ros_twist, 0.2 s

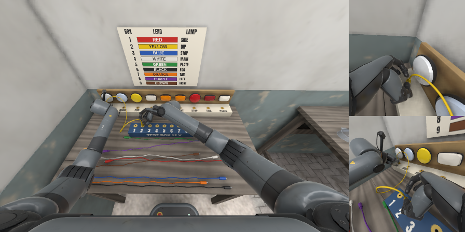R 566 195 77, -43 63 -65, 86 50 -9, 5, tips 17 31 108, 25 60 109, 6 45 63, -14 43 56. L 721 462 67, 69 -15 -71, -10 -99 11, 5, tips 17 -32 107, 25 -61 110, 6 -45 63, -14 -43 57. Base. Head 0 49. Camera 129 1 631, 66 0 -75, 0 -100 0

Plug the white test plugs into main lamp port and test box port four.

right_twist: {linear: {x: 0.043, y: -0.104, z: 0.125}, angular: {x: -0.09, y: -0.04, z: -0.05}}
right_gripper: {position: 0.011}
right_thumb: {thumb_x: 0.000, thumb_y: -0.007, thumb_z: 0.000}
right_index: {index_x: 0.001, index_y: 0.023, index_z: 0.000}
right_middle: {middle_x: 0.000, middle_y: 0.000, middle_z: 0.030}
right_ring: {ring_x: 0.000, ring_y: -0.005, ring_z: 0.025}
left_twist: {linear: {x: -0.118, y: 0.024, z: 0.135}, angular: {x: 0.12, y: 0.09, z: -0.09}}
left_gripper: {position: 0.011}
left_thumb: {thumb_x: 0.000, thumb_y: 0.013, thumb_z: 0.000}
left_index: {index_x: 0.006, index_y: -0.014, index_z: -0.005}
left_middle: {middle_x: 0.000, middle_y: -0.003, middle_z: 0.033}
left_ring: {ring_x: 0.000, ring_y: 0.005, ring_z: 0.025}
cmd_vel: {linear: {x: 0.000, y: 0.000}, angular: {z: 0.00}}
head: {pan: 0.00, tilt: 0.00}
